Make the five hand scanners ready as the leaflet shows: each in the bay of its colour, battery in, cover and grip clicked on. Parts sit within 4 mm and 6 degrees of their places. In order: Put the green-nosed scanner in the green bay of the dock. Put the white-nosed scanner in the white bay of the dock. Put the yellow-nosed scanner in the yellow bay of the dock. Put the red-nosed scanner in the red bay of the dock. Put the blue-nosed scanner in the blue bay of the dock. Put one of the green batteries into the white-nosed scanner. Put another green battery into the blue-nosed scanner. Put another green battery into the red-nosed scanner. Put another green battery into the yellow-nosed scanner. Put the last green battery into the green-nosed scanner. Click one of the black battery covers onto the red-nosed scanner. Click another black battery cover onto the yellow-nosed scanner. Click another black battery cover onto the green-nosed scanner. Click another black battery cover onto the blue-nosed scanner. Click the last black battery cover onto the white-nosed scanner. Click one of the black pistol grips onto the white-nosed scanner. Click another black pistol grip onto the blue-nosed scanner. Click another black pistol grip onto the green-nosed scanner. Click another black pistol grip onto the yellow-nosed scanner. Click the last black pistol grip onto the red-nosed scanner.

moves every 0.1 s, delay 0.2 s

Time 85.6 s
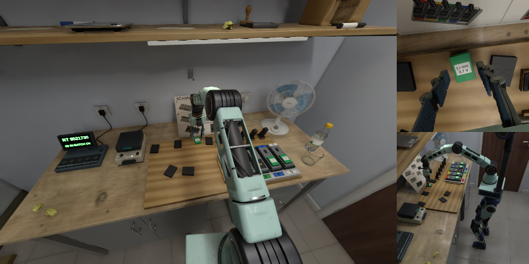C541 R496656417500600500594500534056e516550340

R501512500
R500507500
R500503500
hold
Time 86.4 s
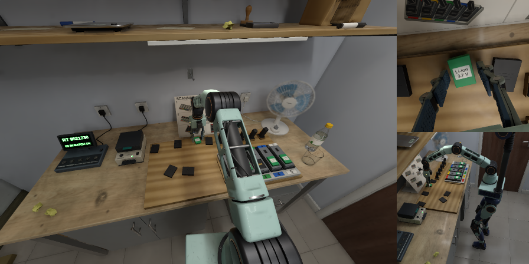C541 R497661418500600500594500534056e516552341

hold
hold
hold
R500498500
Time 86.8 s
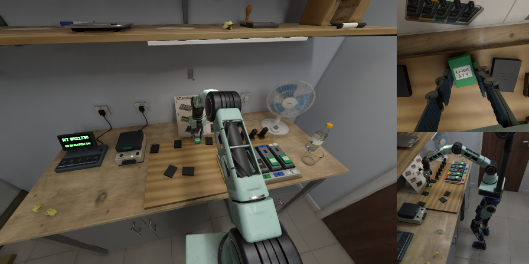C541 R496661418500600501594500534041e516551341

R500490500
R502481498
R514475491
R527473483499501500500
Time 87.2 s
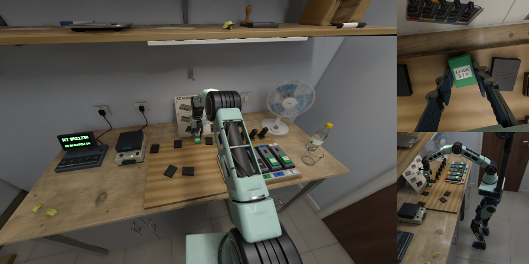C541 R497659417500600501594500534041e516551340

R535471478499502500500
R537470476
R537469476499501500500
R538470476499502500500
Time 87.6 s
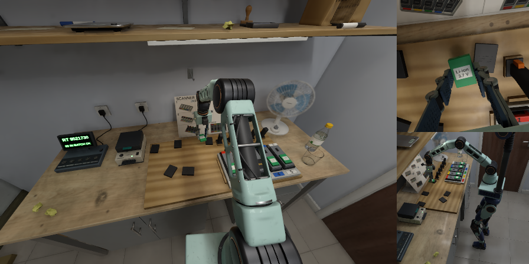C541 R506648411500600501595500532041e522538334

R540475475
R542481474499502499500
R543493473499502499500
R545502472500502500500
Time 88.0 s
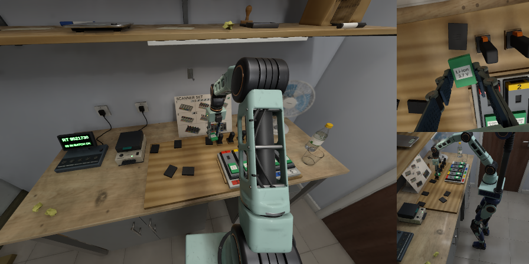C541 R523635401500600501595500531041e530524322

R546508471500502500500
R545509471499502500500
R544510472499502500500
R546510472500503500500
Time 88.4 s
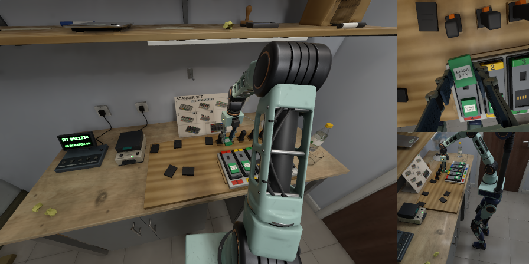C541 R543635388500600501596500528041e538518314

R545510472
R546510471500502499500
R545510471499502499500
R543510473499502500500
